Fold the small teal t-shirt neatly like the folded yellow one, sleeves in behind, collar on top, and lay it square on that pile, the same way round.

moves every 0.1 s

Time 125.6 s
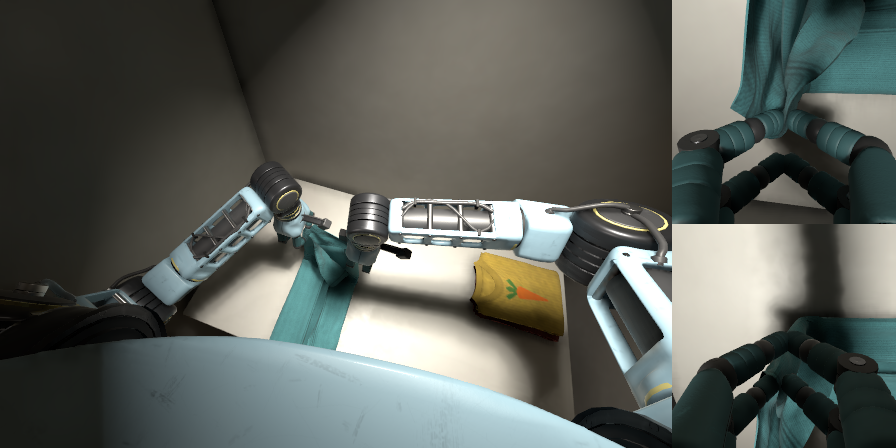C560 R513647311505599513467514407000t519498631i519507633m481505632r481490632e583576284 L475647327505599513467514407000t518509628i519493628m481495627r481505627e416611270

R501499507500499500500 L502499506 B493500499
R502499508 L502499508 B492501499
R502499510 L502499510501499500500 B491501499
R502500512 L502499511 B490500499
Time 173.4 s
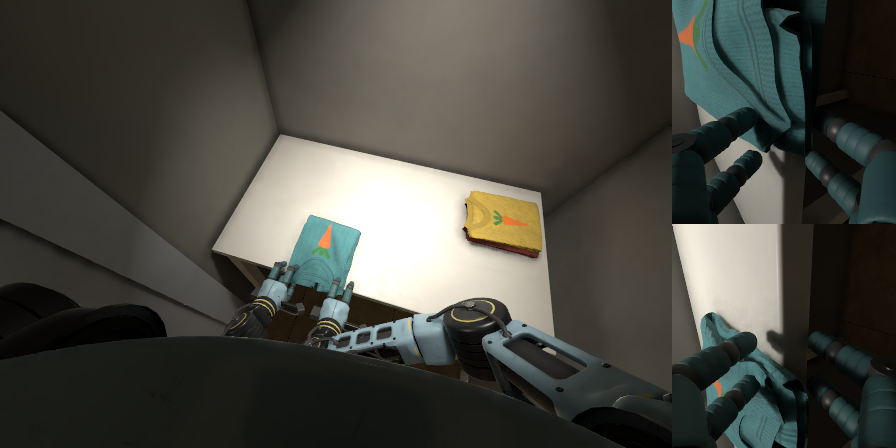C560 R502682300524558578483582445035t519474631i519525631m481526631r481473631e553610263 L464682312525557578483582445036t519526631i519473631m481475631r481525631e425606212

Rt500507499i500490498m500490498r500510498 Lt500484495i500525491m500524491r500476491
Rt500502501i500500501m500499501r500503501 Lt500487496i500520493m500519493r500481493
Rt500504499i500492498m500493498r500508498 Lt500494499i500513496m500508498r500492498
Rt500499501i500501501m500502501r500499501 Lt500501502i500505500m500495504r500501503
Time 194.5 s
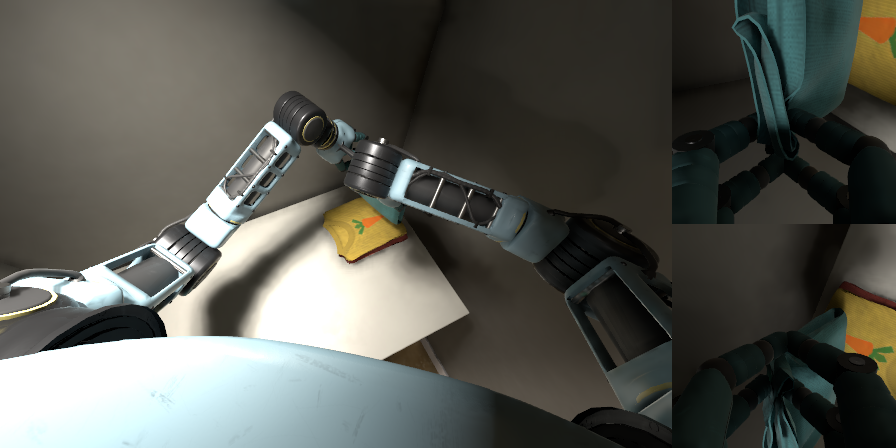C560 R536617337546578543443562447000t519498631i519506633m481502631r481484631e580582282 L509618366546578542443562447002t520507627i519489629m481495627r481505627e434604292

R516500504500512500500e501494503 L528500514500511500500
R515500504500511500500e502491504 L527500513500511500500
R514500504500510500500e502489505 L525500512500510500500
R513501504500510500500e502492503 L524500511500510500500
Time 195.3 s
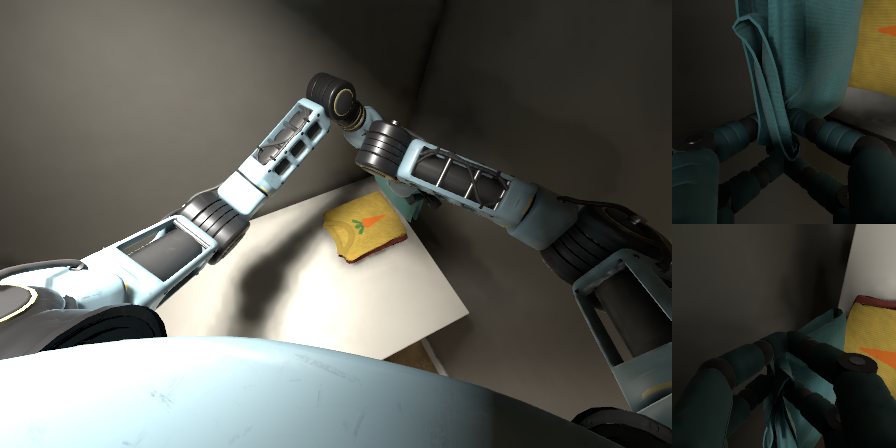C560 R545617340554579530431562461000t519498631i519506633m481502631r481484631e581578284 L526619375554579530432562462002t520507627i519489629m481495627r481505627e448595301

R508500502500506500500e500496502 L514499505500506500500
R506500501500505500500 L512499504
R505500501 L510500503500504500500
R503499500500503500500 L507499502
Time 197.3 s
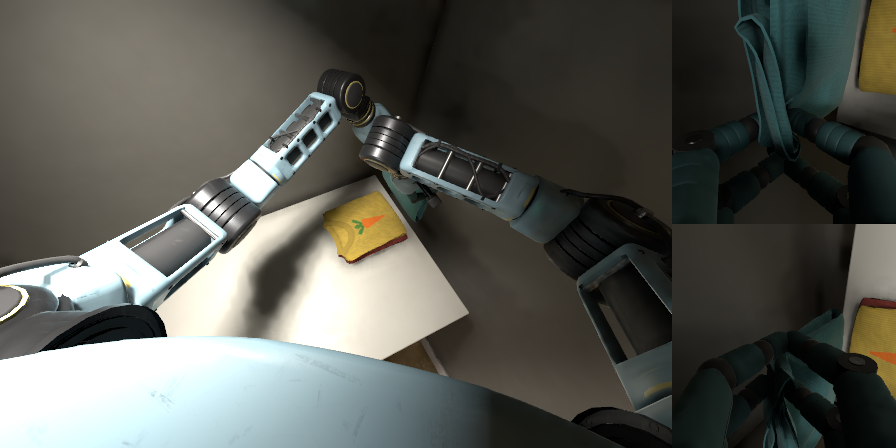C560 R548619341556579526429562466000t519498631i519506633m481502631r481484631e581576285 L531620377556579526429562466002t520507627i519489629m481495627r481505627e453591303

R495507496e498495503 L495508496
R494509496501501500500e497496503 L495509496
R493510495e495497503 L494510495
R493511495501501499500e494498503 L493511495501500499500
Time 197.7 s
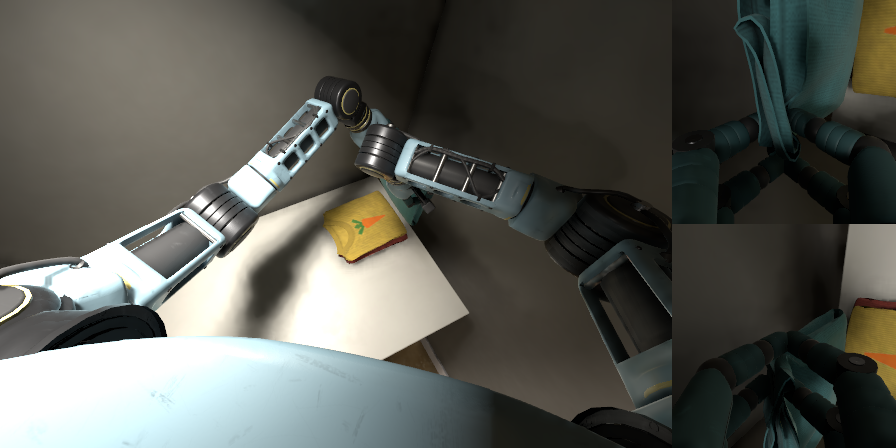C560 R546622340556579526429562467000t519498631i519506633m481502631r481484631e580575286 L529623376556579526429562467002t520507627i519489629m481495627r481505627e451592302

R492511494e493499503 L492511495
R491512494e493499503 L491512494501501499500
R490512493501500499500e491499504 L490512493
R489513493e490497505 L489513493500501499500
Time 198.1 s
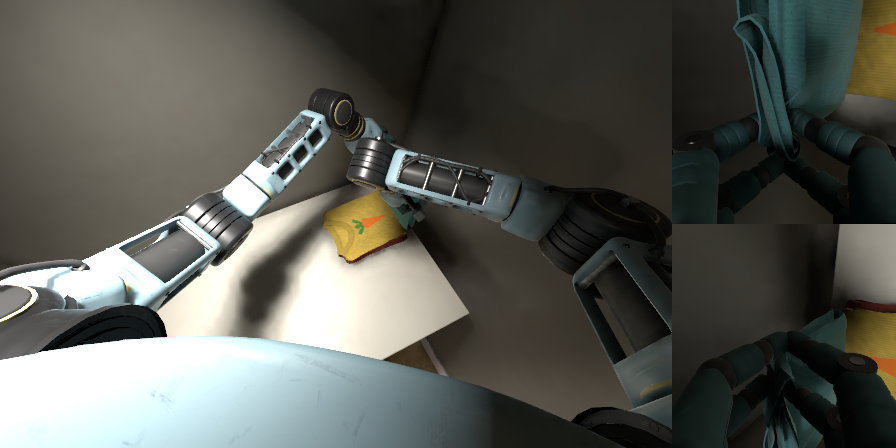C560 R543626338557578526429563468000t519498631i519506633m481502631r481484631e578574287 L527627375557578526429563468002t520507627i519489629m481495627r481505627e448596300

R488513492501500499500 L488513492501500498500
R487513492501501499500 L487512492
R485513491500501498500 L485512492501500498500
R485513491 L485512492
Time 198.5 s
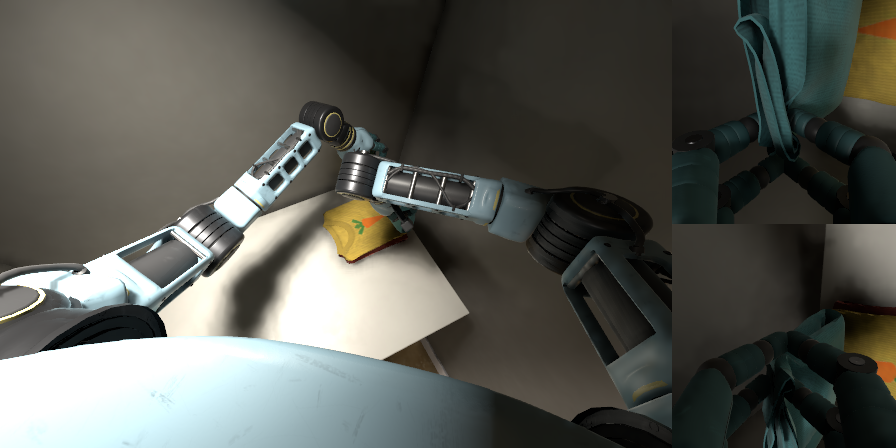C560 R539631336559576526430565469000t519498631i519506633m481502631r481484631e574575288 L522632372559576527431565468002t520507627i519489629m481495627r481505627e444600297

R485514492501500498500 L485513491501501498500
R485514492 L485513491
R485514492501500499500 L486513491
R486514491501500499500 L486513492500500499500
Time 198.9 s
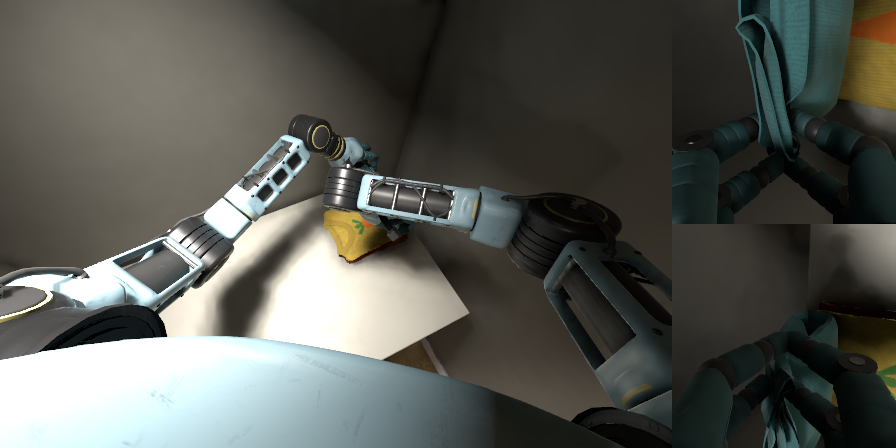C560 R534636334560575527432566469000t519498631i519506633m481502631r481484631e569578288 L517636370560575527431566469002t520507627i519489629m481495627r481505627e439603293

R486514492 L486513492500500498500
R486514492501500499500 L486513492
R487513492501500499500 L487513492501501498500
R487513492501500499500 L487512493
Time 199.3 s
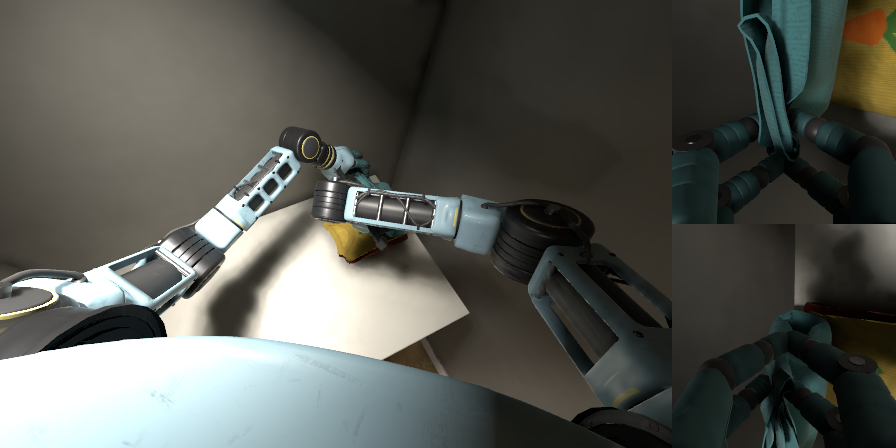C560 R529640331562574528433568470000t519498631i519506633m481502631r481484631e564581287 L513641368562574527433568470002t520507627i519489629m481495627r481505627e435606290

R488512492501500499500 L488512492
R488512493 L489511493501500499500
R490511493501500499500 L489511493
R490511493 L490510494
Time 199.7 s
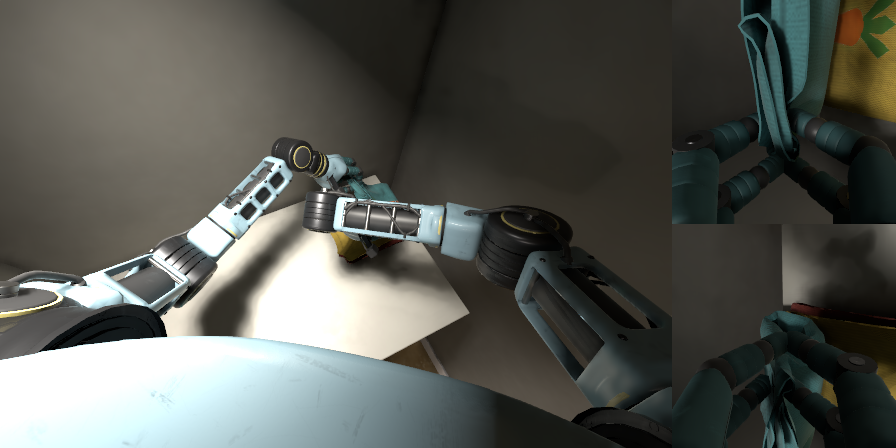C560 R525644329563573528434569470000t519498631i519506633m481502631r481484631e560583287 L509645366563573528434569470002t520507627i519489629m481495627r481505627e432607287

R491509494 L491509494
R492508495 L492508495
R493507495500500499500 L493508495500500499500
R494507495 L494506495
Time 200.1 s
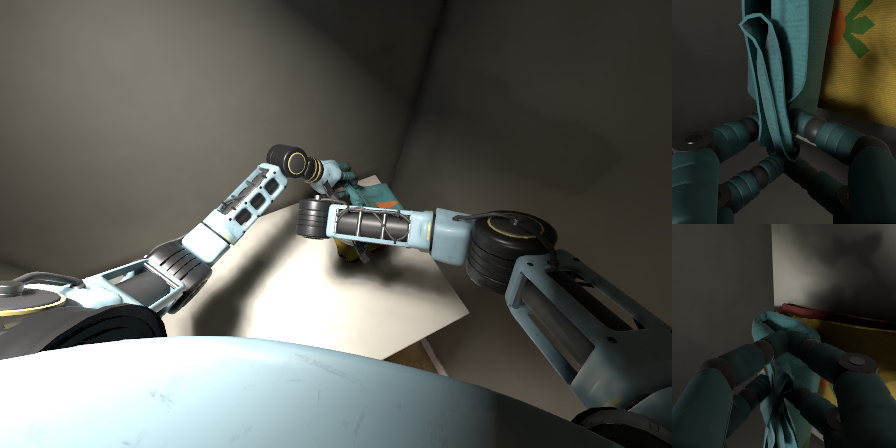C560 R523647328563572528434569470000t519498631i519506633m481502631r481484631e556585286 L506648364563572528434569470002t520507627i519489629m481495627r481505627e430609285

R495505496 L495505496
R497503497 L497503497
hold
hold
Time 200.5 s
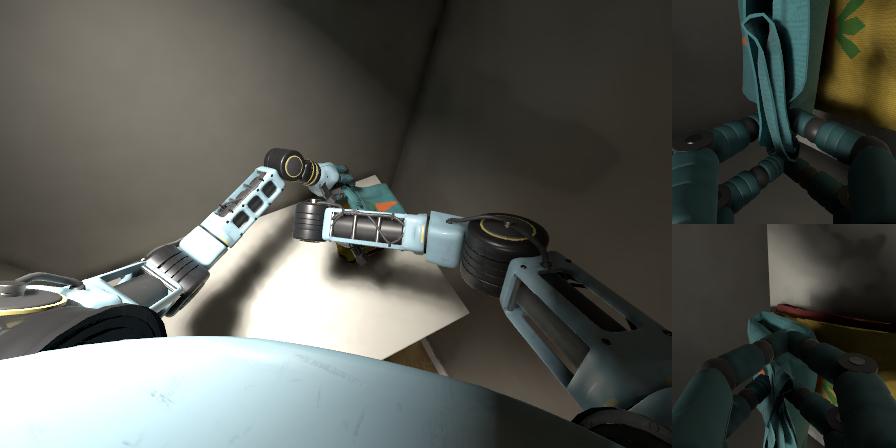C560 R521649327564572528435570470000t519498631i519506633m481502631r481484631e554586285 L505649364563572528434569470002t520507627i519489629m481495627r481505627e429609283

R501500499
hold
L500499498501500500500
hold
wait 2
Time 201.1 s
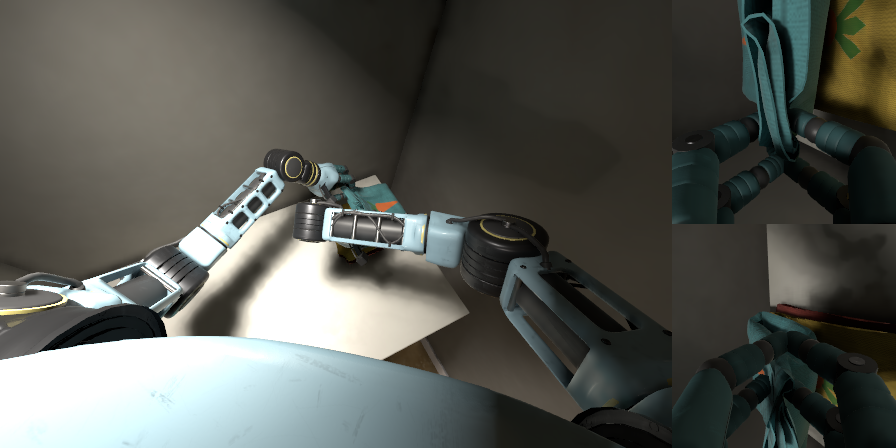C560 R521649327563572528435570470000t519498631i519506633m481502631r481484631e554586285 L505649364564572529435570471002t520507627i519489629m481495627r481505627e428609283

hold
L501499499
L502499499
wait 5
L501500499
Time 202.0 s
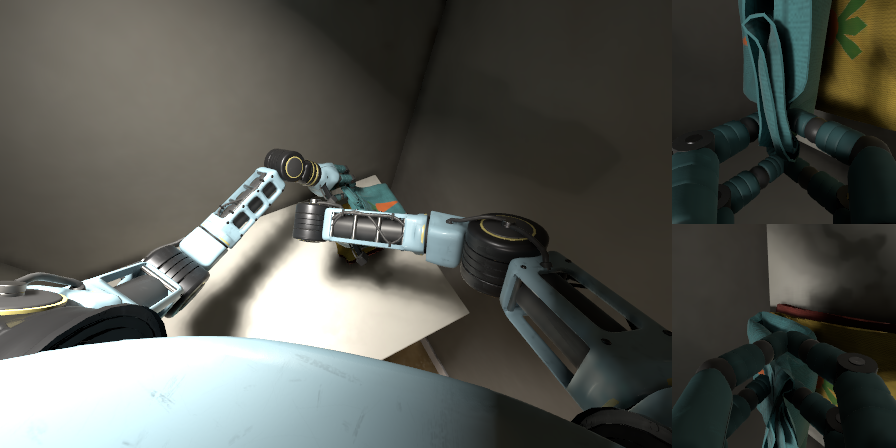C560 R521649327563572528435570470000t519498631i519506633m481502631r481484631e554586285 L505649364564572529435570471002t520507627i519489629m481495627r481505627e429609283

R505499499501501500500 L505500500500501500500 B499501502
R510499500501502500500 L511499501 B497503506
R516499500500503500500 L519499501500503500500 B495506510
R521499500500503500500 L526499501500503500500 B494508513
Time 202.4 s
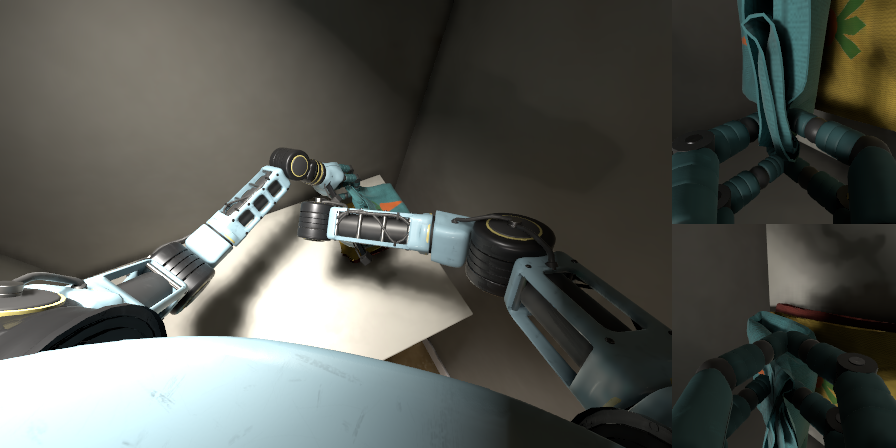C560 R524649328564572527434570472000t519498631i519506633m481502631r481484631e556586285 L509649364564572527434570472002t520507627i519489629m481495627r481505627e431609285

R527499500500504500500 L531499502500504500500 B493510516
R532500501500505500500 L537499503500504500500 B492511519
R535500501500505500500 L541498503500505500500 B491512520
R536499500500505500500 L543498502501505500500 B491512521
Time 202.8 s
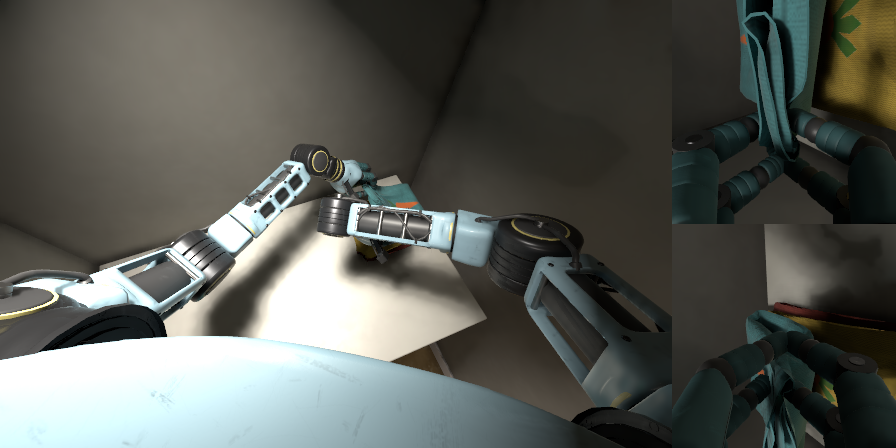C560 R535649328565572524433569475000t519498631i519506633m481502631r481484631e565585285 L521649365565572524433570475002t520507627i519489629m481495627r481505627e441607290

R536499499501505500500 L543498501501505500500 B491511520
R534499499501505500500e525494498 L540499500501505500500 B491510519
R531500498500505500500 L536499500500505501500 B492510516
R527500498500504500500 L530499499500504501500 B494508514
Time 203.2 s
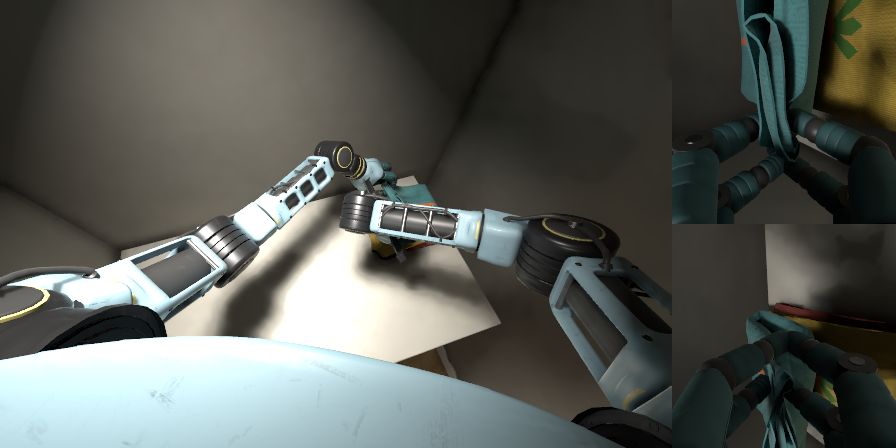C560 R545649328566572521431569478000t519498631i519506633m481502631r481484631e573584284 L533649366566572521431570479002t520507627i519489629m481495627r481505627e450602294

R520500499500503500500 L523499499500503500500 B496506510
R513499499500502500500 L515499499 B497504507
R507499499 L509499499
hold
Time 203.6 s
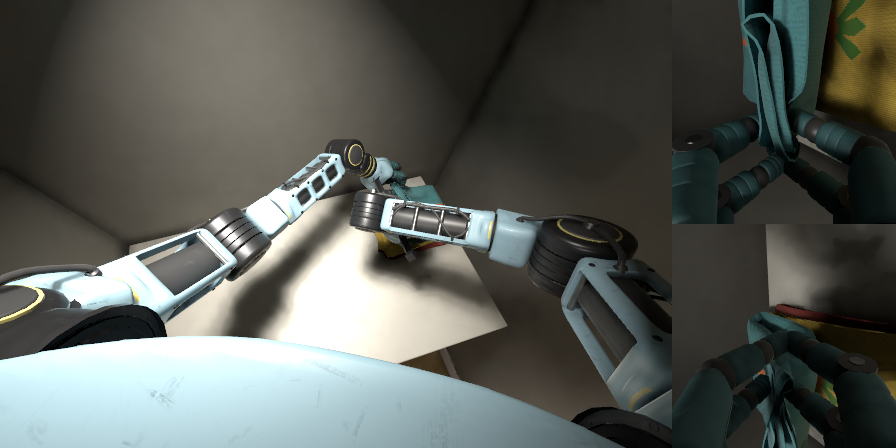C560 R550649328567572519431569480000t519498631i519506633m481502631r481484631e577583283 L539649366567572519431570480002t520507627i519489629m481495627r481505627e456599295

hold
hold
hold
hold
R498501499 L498500498
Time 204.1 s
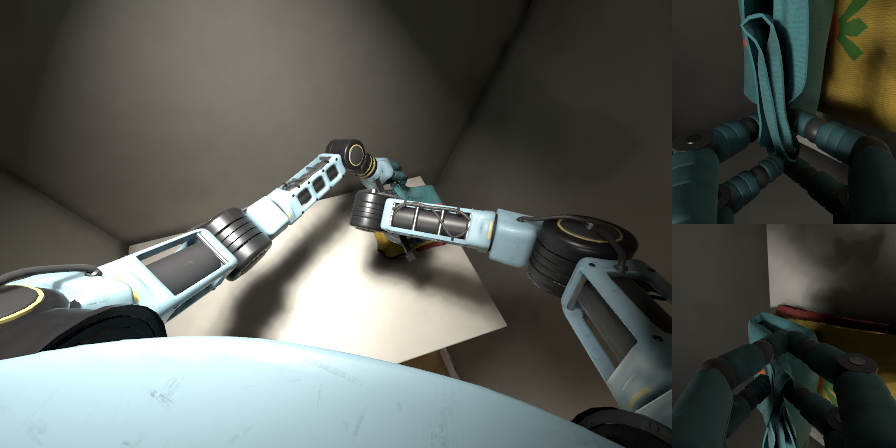C560 R550649328567572519431569480000t519498631i519506633m481502631r481484631e577583283 L539649366567572519431570480002t520507627i519489629m481495627r481505627e456599295

R496503498500501499500 L496502498500501500500
R494505498 L494504497
R492506497 L492506497
R491508496 L490507496501500499500
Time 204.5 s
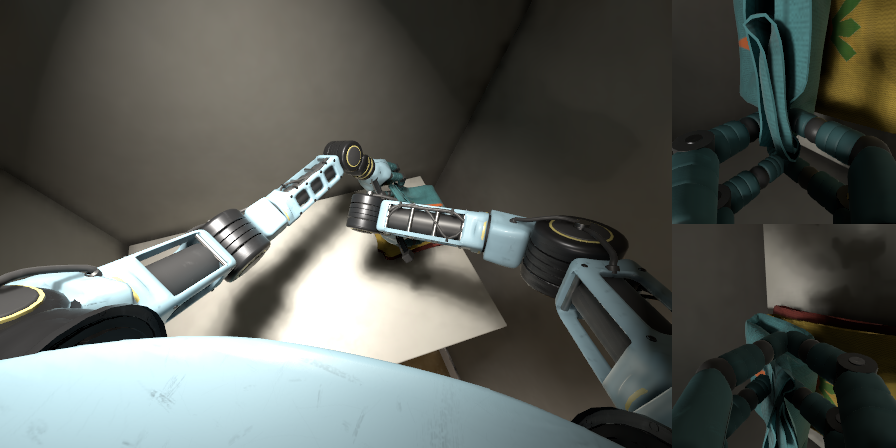C560 R549650328567571518431570481000t519498631i519506633m481502631r481484631e574584283 L538651366567572518431570481002t520507627i519489629m481495627r481505627e455600295

R490509495501500499500 L489508495
R489510495 L489509495
R488511495 L488510495500500499500
R488512495501500499500 L488511495
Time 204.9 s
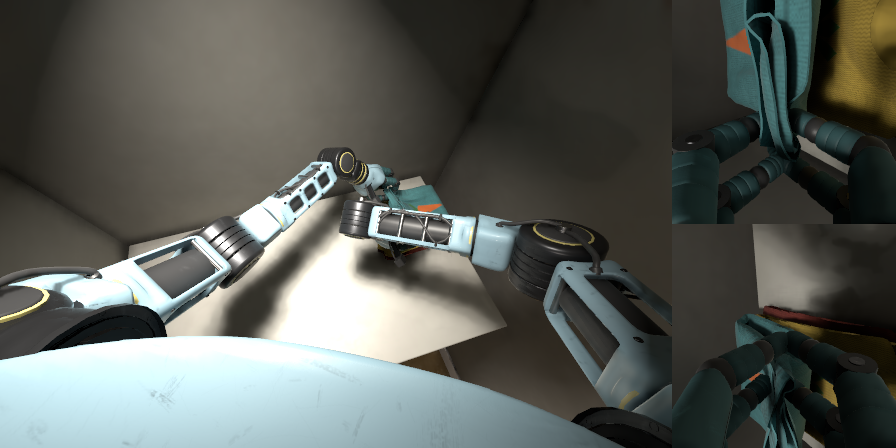C560 R545654326568571519432571481000t519498631i519506633m481502631r481484631e571586283 L535654365568571519432570481002t520507627i519489629m481495627r481505627e452602293

R488512495 L487512495500500498500
R488513495 L488512495
R488512495500500499500 L488512495
R489513495 L489512495501500499500
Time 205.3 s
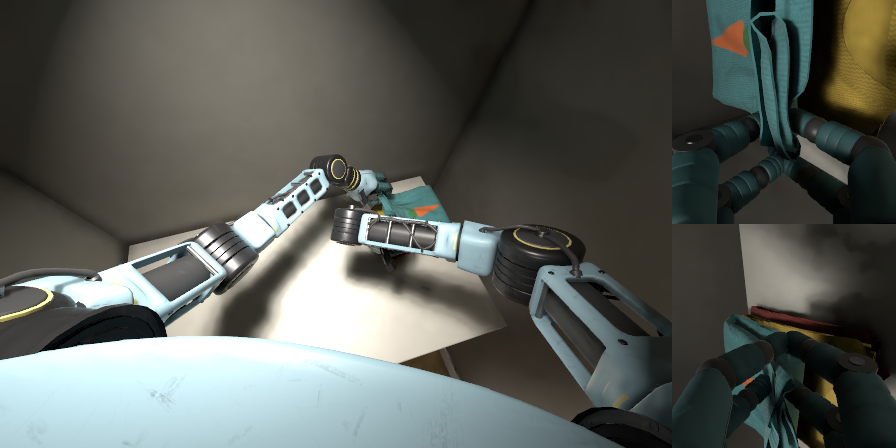C560 R542657325569570519433571481000t519498631i519506633m481502631r481484631e566589282 L531657364569570519433572481002t520507627i519489629m481495627r481505627e450604291

R489513495501500499500 L489513495
R490512496501500499500 L490512496
R491512496 L491512496500501499500
R492511497 L492510496
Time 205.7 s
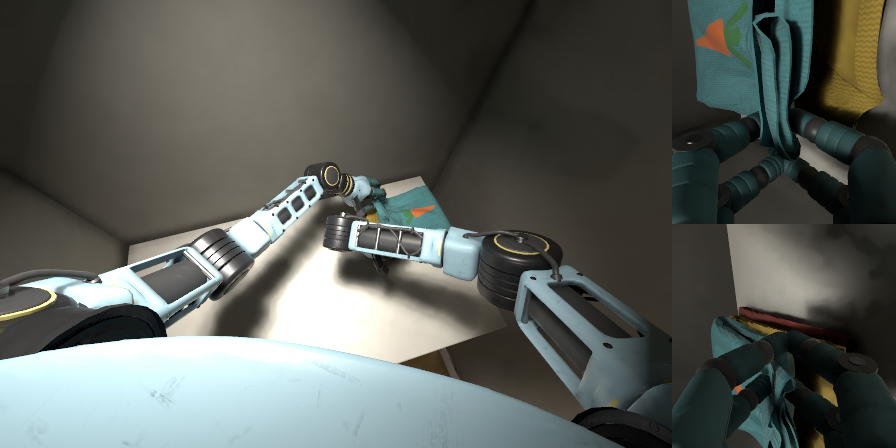C560 R538662324570569519434573482000t519498631i519506633m481502631r481484631e561591281 L527662362570569520434572482002t520507627i519489629m481495627r481505627e448606289

R493510497 L493509497
R494508497 L494508497
R496506497 L495507497
R497504498501500499500
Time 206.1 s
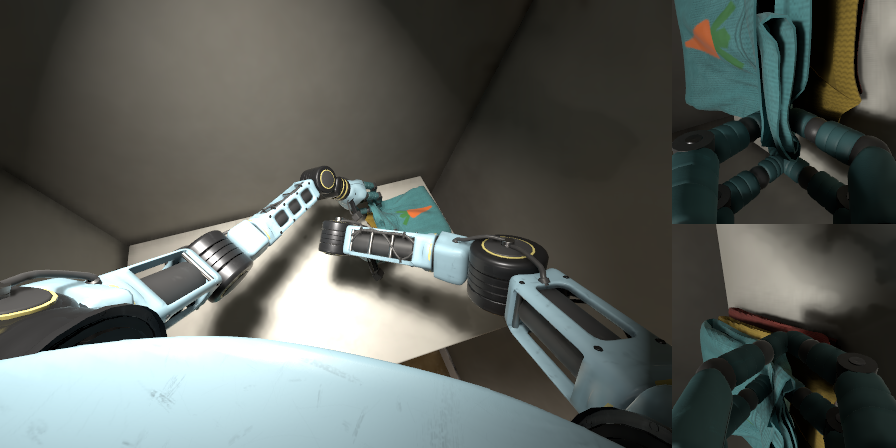C560 R536665323570569519434573482000t519498631i519506633m481502631r481484631e557593281 L525665362570568519434573482002t520507627i519489629m481495627r481505627e447606289

hold
hold
R501499499500500500500
hold
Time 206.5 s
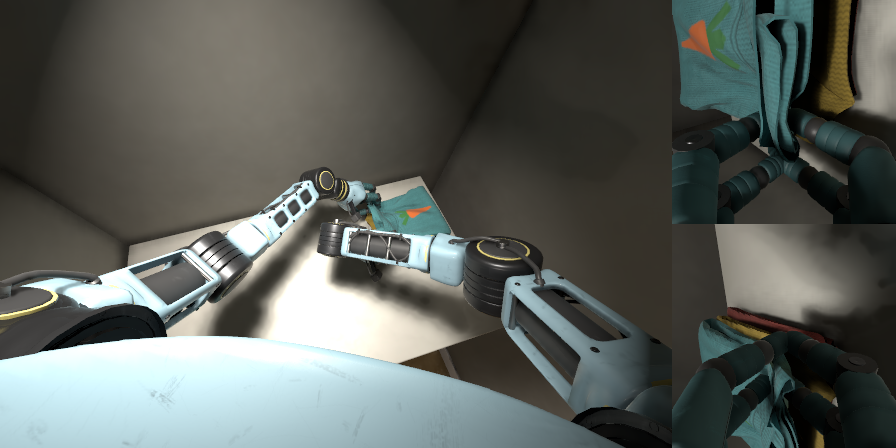C560 R535666323571568520435573482000t519498631i519506633m481502631r481484631e556593280 L525666362570569519434573482002t520507627i519489629m481495627r481505627e447607289

hold
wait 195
L500499499
R501499500t500522485i500464473m500470476r500535479 L501498499t499485492i500530481m500524484r500476484
R501498500t500505495i500485489m500490492r500519492 Lt499497499i500514494m500508496r500493496
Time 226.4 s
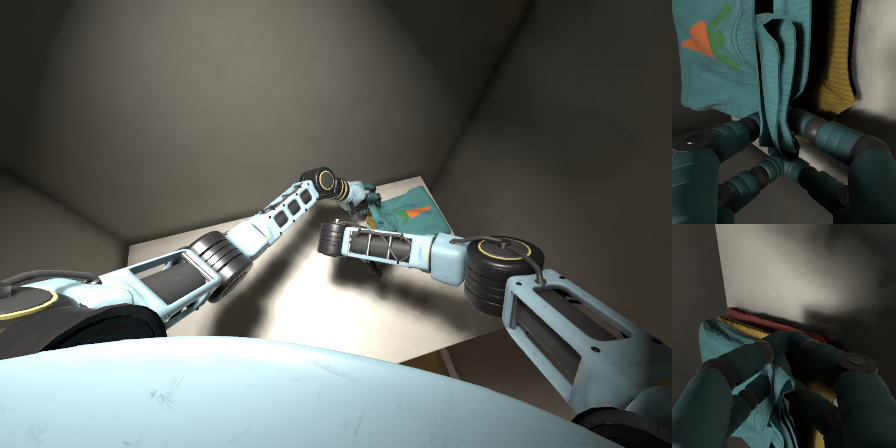C560 R536666323571568520434573482000t519498631i519507633m481502631r481484631e557593280 L525666362570569519434573482002t520507627i519489629m481495627r481505627e447606289

R502497500t500488499i500507497m500512499r500502499 L501497499t499509503i500497501m500490503r500510503
Rt500484500i500513499m500517500r500497500 Lt499512504i500492502m500486504r500514504
Rm500517500r500495500 Lt499512503i500491502
Rm500513501r500495501
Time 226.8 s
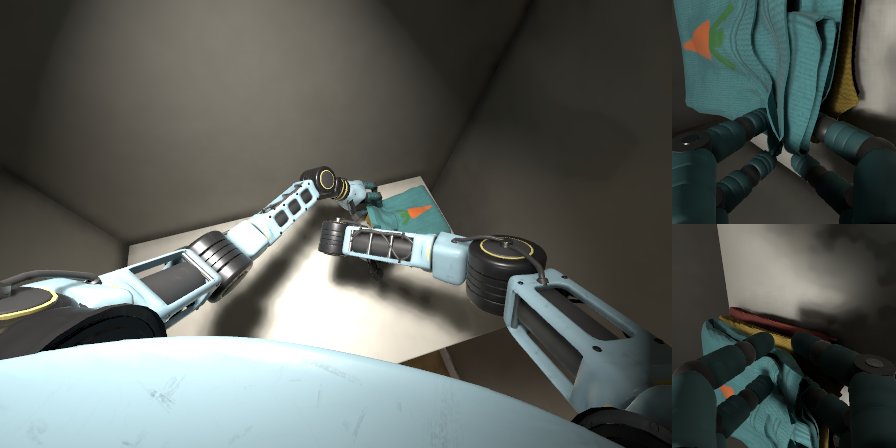C560 R536665324571568520434573482015t519483631i519515631m481516630r481483630e557593281 L525665362570569519434573482017t519517631i519483631m481485631r481515630e447606289

Rm500505501 Lt500504501i500497501
Rm500502501 L500500499t500503501
hold
R500500499 Li500501500
L500500499501499499500
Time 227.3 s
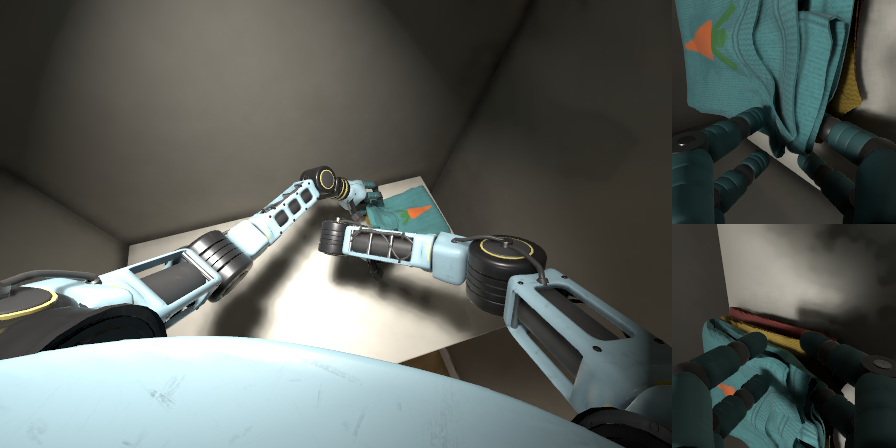C560 R536665324571568520434573482022t519481631i519519631m481520631r481480631e557593281 L525665362570569519434573482023t519520631i519481632m481481631r481519631e447606289

hold
Rm500500501
L500499499500500500500
hold
L501499499
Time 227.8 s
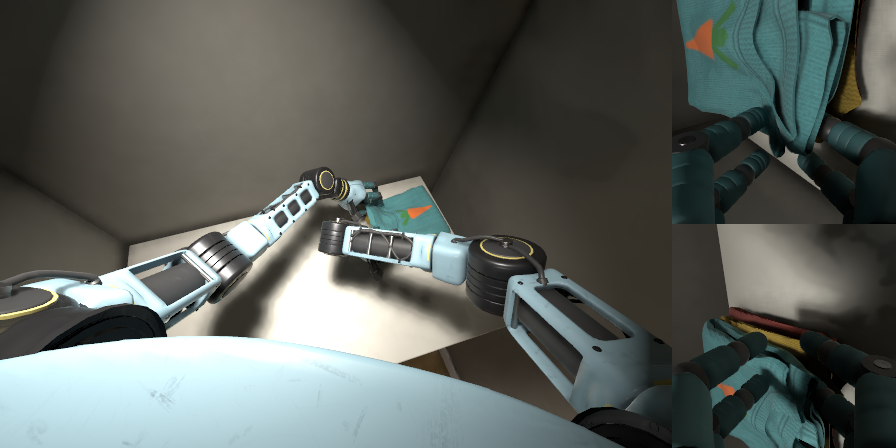C560 R536665324571568520434573482022t519481631i519519631m481519632r481480631e557593281 L525665362571568520434573482022t519520631i519481632m481481631r481519631e447607289

R499500499 L499499498t500501500
R497500498m500500499 L497499498
R495499497 L495500497
R493499497500500501500 L493499497
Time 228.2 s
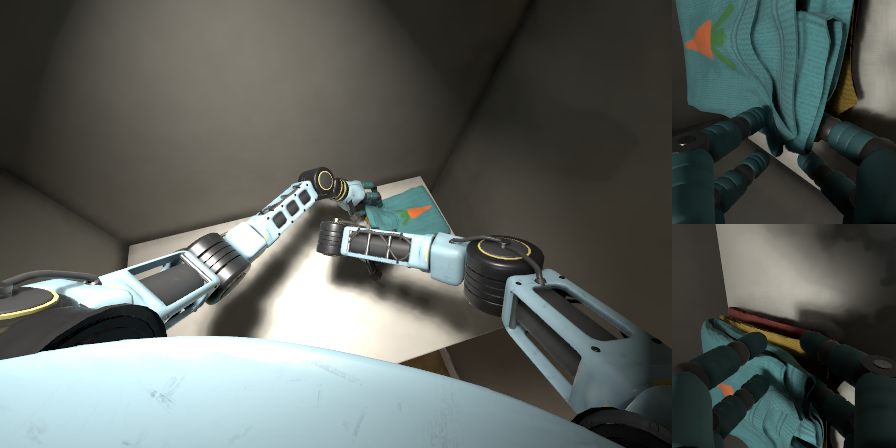C560 R535665323571568520434573482022t519481631i519519631m481519631r481480631e556593280 L524665361571568520434573482022t519520631i519481632m481481631r481519631e446607288

R492499497 L491499496500500501500t500501500
R490499496 L490499496t500500501
R490499496 L490499496
R489499496500500501500 L489499496
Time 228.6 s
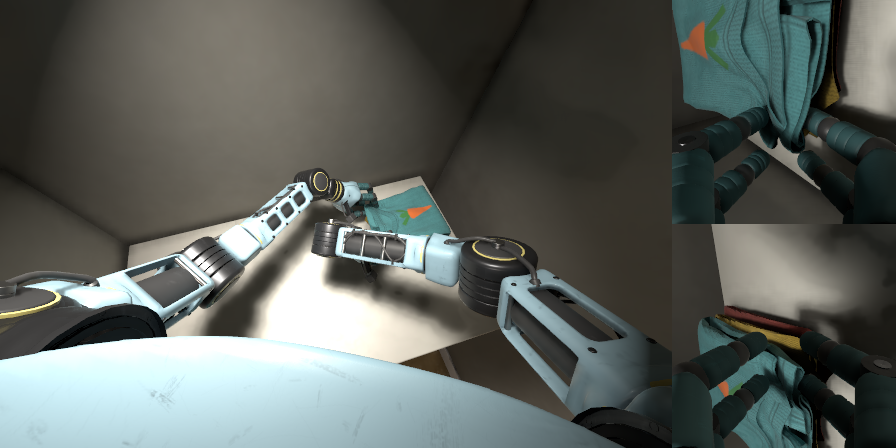C560 R532665322570569519434573482022t519481631i519519631m481519631r481480631e554593280 L521665361570569520434573482021t519519632i519481632m481481631r481519631e443608287

R489499496 L488499496500500501500t500501500
R487499495 L488499495
R487499495500500501500 L487499495
R486499495 L487498495
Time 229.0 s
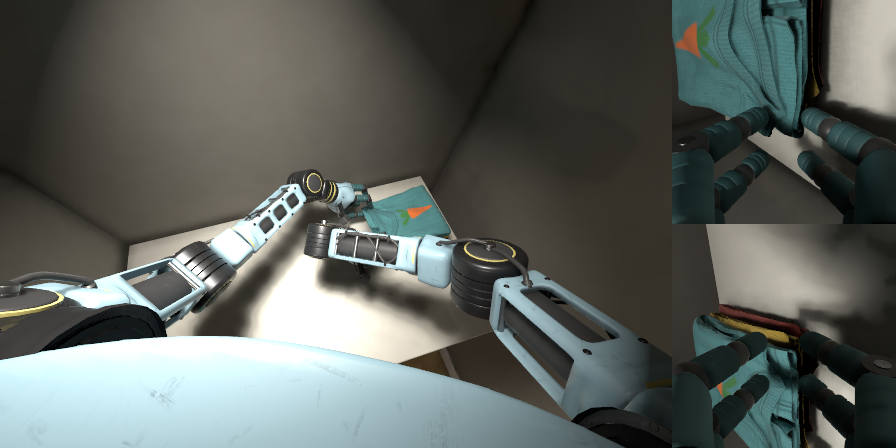C560 R528665321569569519433572482022t519481631i519519631m481519631r481480631e552594280 L517665359569569519433572481022t519520632i519481632m481481631r481519631e440609285

R486498495 L486498495500500501500t500499500
R486498495500500501500 L486498495
R487498495 L486498495
R486497495499500502500 L486497495499500501500
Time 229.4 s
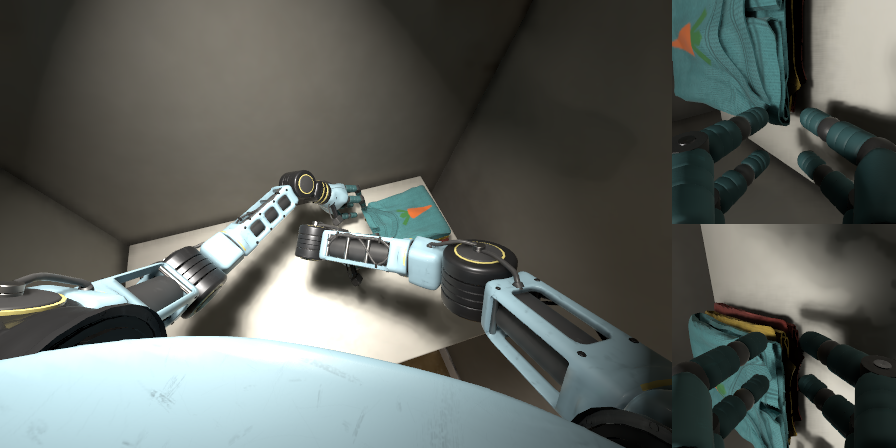C560 R523665320569570519432571482022t519481631i519519631m481519631r481480631e548594279 L512665358569570520433571481021t519519632i519481632m481481631r481519631e436610283

R487496495499500502500 L487496495499500502500
R487494495499500503500 L487494495499500503500
R488493495499500504500 L488493496499500504500
R489491495499500505500 L489491495499501505500
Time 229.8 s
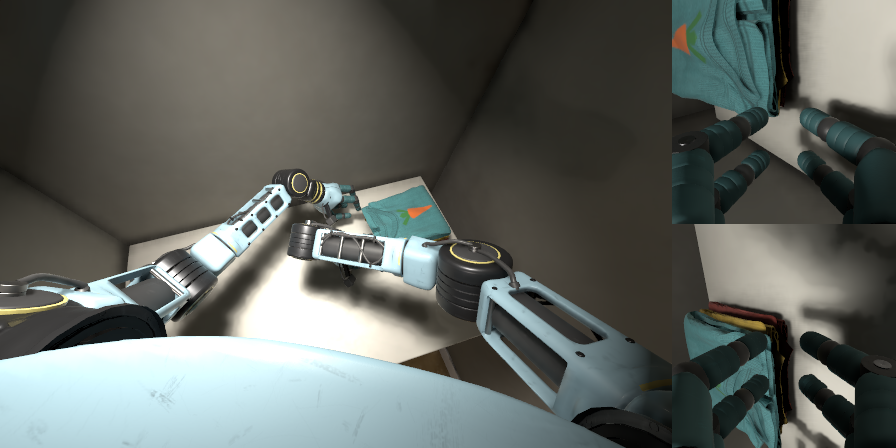C560 R519663319567572518430569481022t519481631i519519631m481519631r481480631e546593279 L508663357567572519431569480021t519519632i519481632m481481631r481519631e432610282

R490490496499500506500 L489490496499500506500
R491489496499500506500 L491489496499500506500
R492489497498500506500 L492489497498500506500
R493489497498500505500 L493489497498500506500
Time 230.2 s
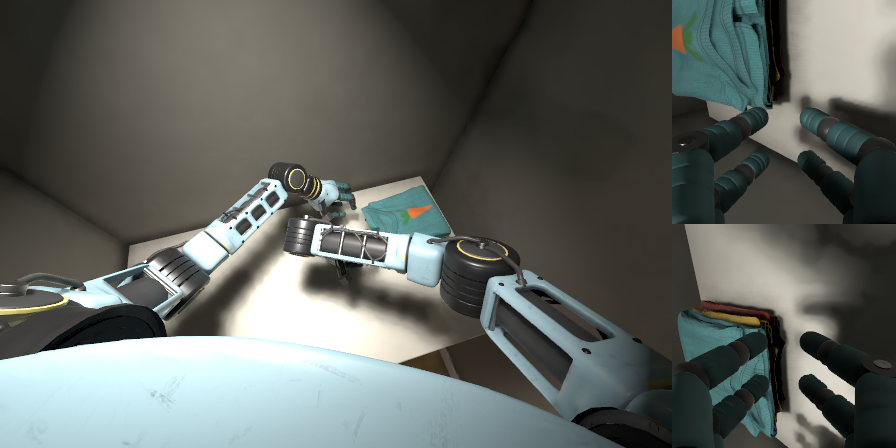C560 R515660318561577517425563480022t519481631i519519631m481519631r481480631e548593280 L504660356561577517426563479021t519519632i519481632m481481631r481519631e429610282

R494490497498500505500 L494489497498500506500
R495490497499500506500 L494490497499500506500
R495490497499500506500e508495505 L496490497499500505500
R497490498499500506500 L496490497498500505500
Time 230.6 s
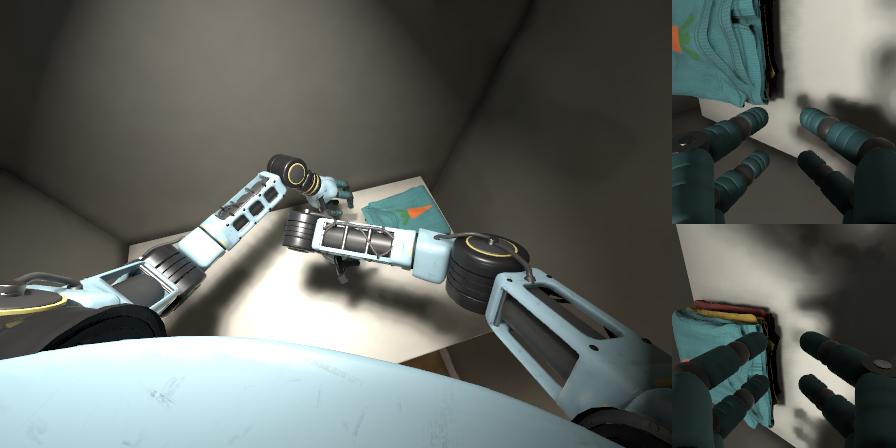C560 R513656317556581516421558478022t519481631i519519631m481519631r481480631e550592281 L502657355556581516422558478021t519519632i519481632m481481631r481519631e427609284

R498491498498500505500 L497490498498500505500
R498492499498500505500 L498491498498501505500
R498494498 L499493499499501504500
hold
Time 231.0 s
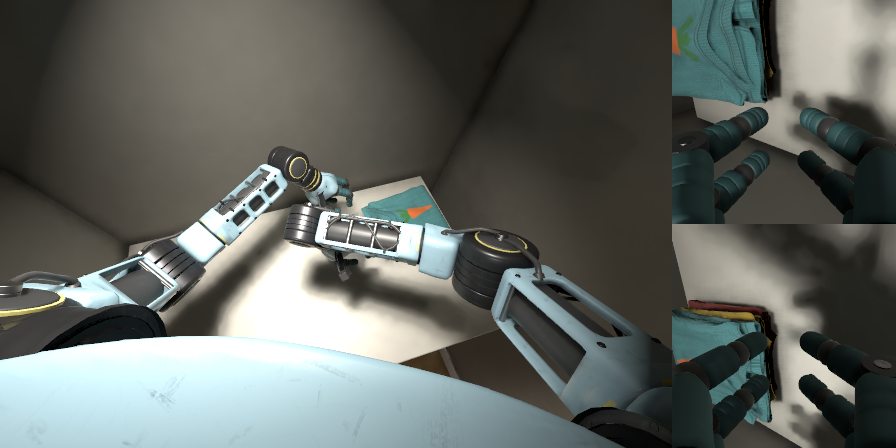C560 R512654317552584514419553477022t519481631i519519631m481519631r481480631e553591282 L501654355552584514419554478021t519519632i519481632m481481631r481519631e427608285

R500498499500500501500
hold
R501499499
hold
hold
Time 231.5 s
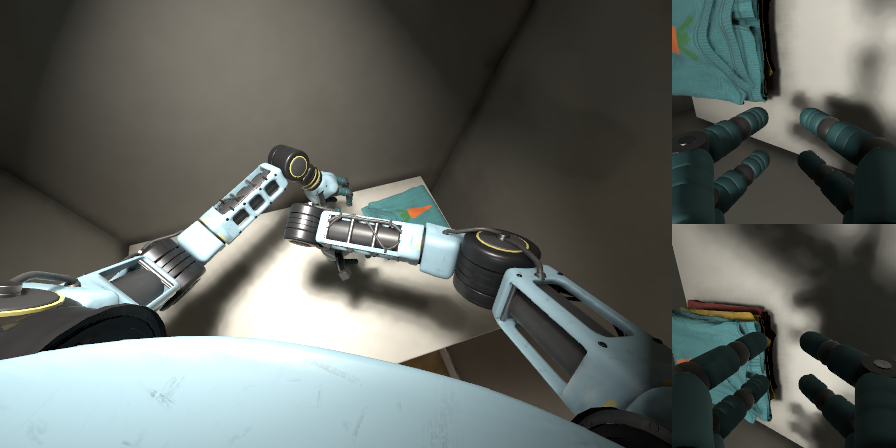C560 R512654317551585514418553477022t519481631i519519631m481519631r481480631e553590282 L501654355551585514418553478021t519519632i519481632m481481631r481519631e427607286

R505494497500500502500t500498500i500502500m500502500r500498500 L498498496500500501500t500503500i500497500m500497500r500503500
R510489495500501503500t500495500i500505500m500505500r500496500 L495496493500500502500t500505500i500495500m500495500r500505500
R515484493499501505500r500496500 L493494491499500503500
R519483492499501505500t500495500i500506500m500506500r500495500e531493503 L492492490499500503500t500504500i500496500m500496500r500504500
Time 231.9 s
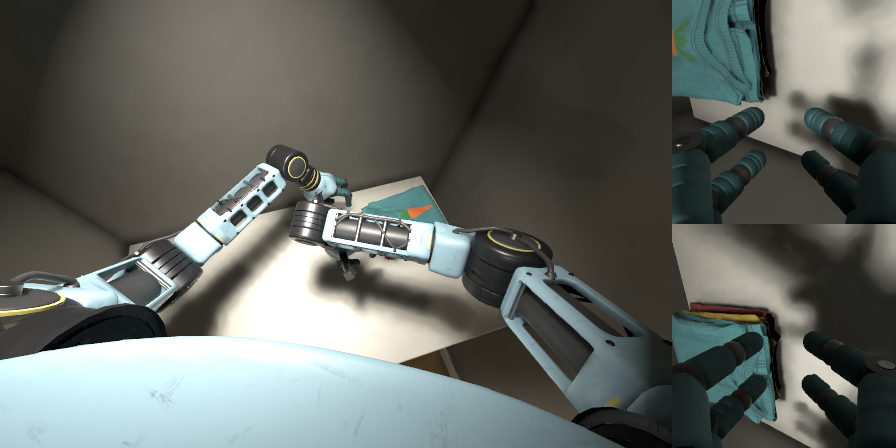C560 R514651316549586514417550478029t519477631i519522631m481523631r481478631e558590282 L499653354550586514417552478029t519523632i519477632m481478631r481522631e426607285

R522484492498501506500r500496500e534487505 L491491489499500503500t500504500i500496500m500496500r500504500
R524485491498501507500t500495500i500505500m500505500r500495500e537483505 L489491488499500504500t500505500i500495500m500495500r500505500
R525486490498501508500e539481503 L488491487499500504500
R527487489498502508500t500495500i500505500m500505500r500495500e541481500 L487490486499500505500t500504500i500495500m500495500r500505500
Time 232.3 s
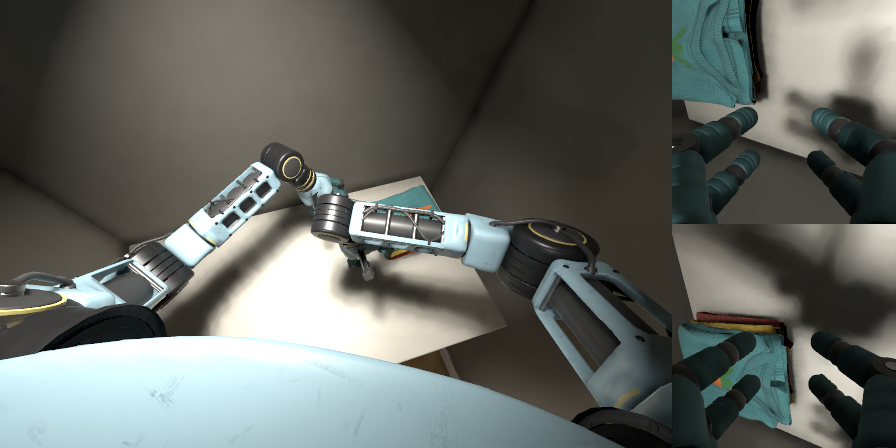C560 R521646313541590512413543477039t519472631i519528631m481528631r481473631e570586284 L496650350546588513416548477039t519528632i519473632m481473632r481527631e422607284

R528488488497502508500e541484496 L486489485499500505500t500503500r500504500
R530490488497502509500t500495500i500505500m500505500r500495500 L485489484498500505500t500504500i500495500m500495500r500505500
R530491488497502509500t500497500r500496500 L484489484498500505500t500504500r500504500
R531493488497502510500t500495500i500505500m500505500r500494500 L485489484498500505500t500505500i500495500m500495500r500505500
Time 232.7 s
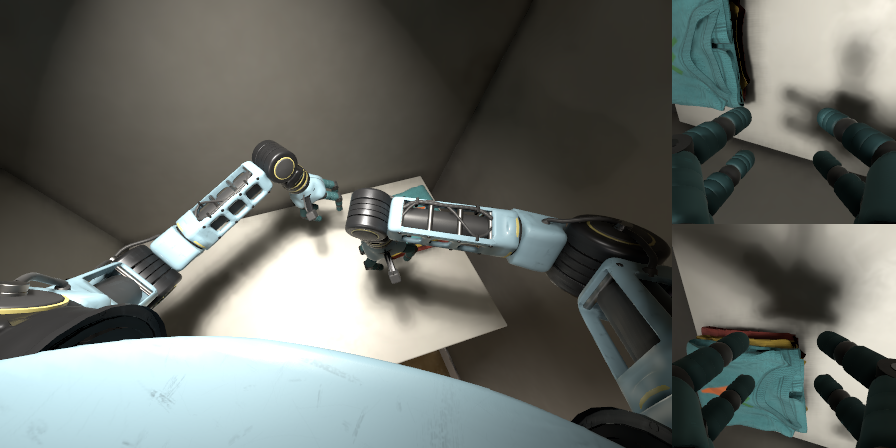C560 R530643310532594509408533478049t519467631i519532631m481532631r481468631e585581281 L490647345541590512413543476047t519532632i519468632m481468631r481532631e417606282

R531495488497502510500r500496500 L485488484498500505500m500496500r500504500
R532496487497501510500t500495500i500505500m500505500r500495500 L484489483498500506500t500505500i500495500m500495500r500505500
R532498487498501509500i500504500r500496500 L484489483498500505500i500496500m500496500r500504500
R531499488498501509500t500495500i500506500m500505500r500495500 L484489484499500505500t500505500i500494500m500494500r500506500
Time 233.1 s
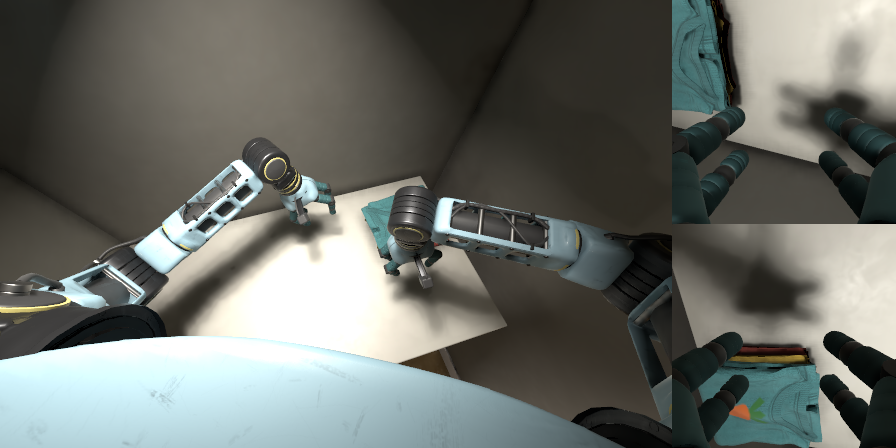C560 R540641306521598506405522479058t519462631i519537631m481537631r481463631e598579273 L485643340536593510411537475057t519537632i519464632m481464631r481536631e412605280

R529500489498502509500i500504500m500504500r500496500 L485489485499500505500
R528499489498502509500t500495500i500505500m500506500r500495500 L486489486499501505500t500505500i500494500m500494500r500506500
R526499489498501508500t500497500i500504500r500496500 L487490486498501505500
R525499490498501507500t500496500i500505500m500505500r500494500 L487491487498500504500t500505500i500495500m500495500r500505500
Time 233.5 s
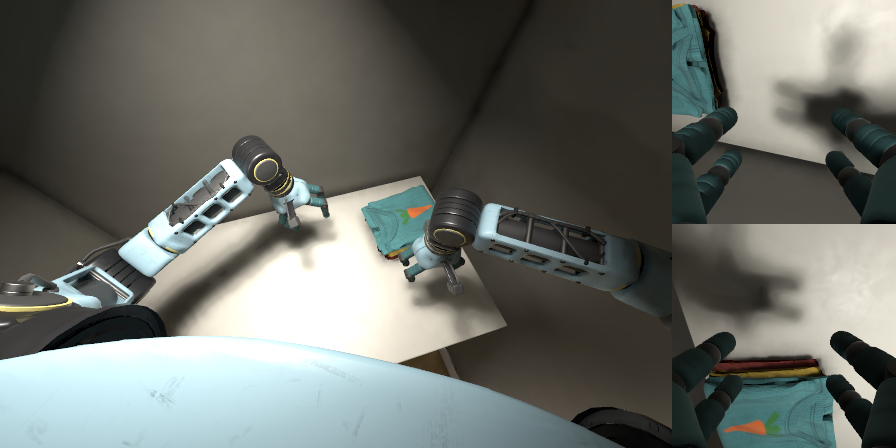C560 R549641302511599503403511480068t519457631i519542631m481542631r481459631e609576262 L480640336531595509409532475067t519542632i519458632m481458632r481542631e408604279

R523500491498501507500t500497500i500504500m500504500r500496500 L488492487498500504500
R521500491498501507500t500495500i500505500m500505500r500495500 L489492489499500504500t500505500i500495500m500495500r500505500
R518500492498501506500i500504500r500496500 L490493490
R515499493499501505500 L492494492499500503500
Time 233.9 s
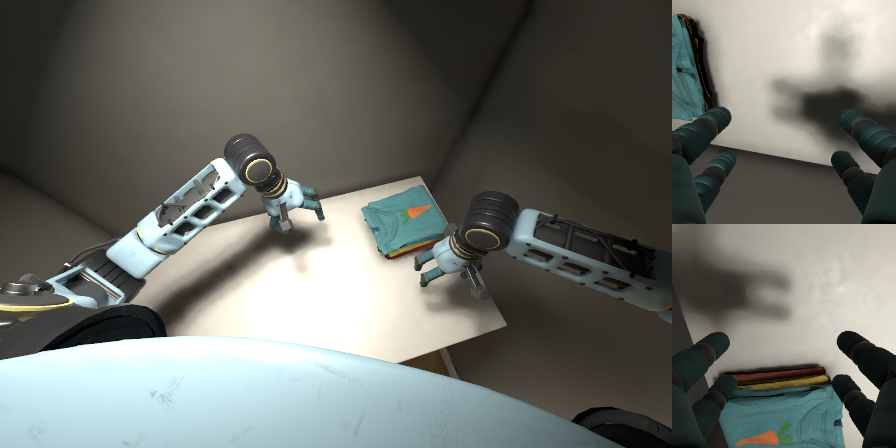C560 R557641300503600501402503481077t519453631i519546631m481547631r481454631e615573254 L476637332527596508407528475077t519547632i519454632m481454632r481546631e406602279

R510499496 L494496494
hold
R502500499
hold
